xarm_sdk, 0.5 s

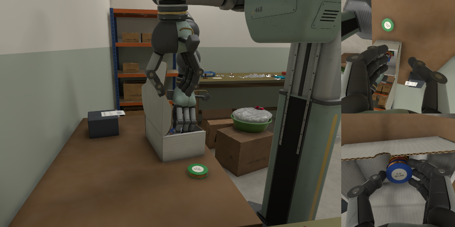R 440 -23 67, 12 -1 -99, -1 100 -1, 50, tips 0 -33 144, 23 26 145, 0 36 147, -23 29 146. L 524 154 245, -9 -18 -98, 100 0 -9, 40, tips 0 30 145, 23 -28 146, 0 -28 146, -23 -28 146. Base. Camera 693 623 340, -31 -90 -30, -95 33 1
right.set_servo_cartesian([439.8, -22.5, 66.8, -179.6, 6.8, -179.4])
right.set_gripper_position(340)
right.move_thumb(0.0, -32.7, 144.4)
right.move_index(23.0, 26.5, 145.2)
right.move_middle(0.0, 35.5, 146.7)
right.move_ring(-23.0, 28.7, 145.8)
left.set_servo_cartesian([524.0, 153.8, 245.2, -174.9, 10.3, 91.0])
left.set_gripper_position(267)
left.move_thumb(0.0, 29.7, 144.8)
left.move_index(23.0, -28.0, 146.4)
left.move_middle(0.0, -27.6, 146.5)
left.move_ring(-23.0, -28.1, 146.5)
base.move(0.0, 0.0, 0.0)

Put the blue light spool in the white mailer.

right.set_servo_cartesian([439.3, -22.4, 61.1, -179.7, 6.9, -179.3])
right.set_gripper_position(359)
right.move_thumb(0.0, -33.8, 144.4)
right.move_index(23.0, 27.8, 144.9)
right.move_middle(0.0, 36.5, 146.7)
right.move_ring(-23.0, 29.7, 145.8)
left.set_servo_cartesian([524.0, 153.8, 245.3, -174.9, 10.3, 91.0])
left.set_gripper_position(269)
left.move_thumb(0.0, 29.8, 144.7)
left.move_index(23.0, -27.5, 146.6)
left.move_middle(0.0, -27.3, 146.7)
left.move_ring(-23.0, -28.3, 146.6)
base.move(-0.1, 0.0, 0.0)
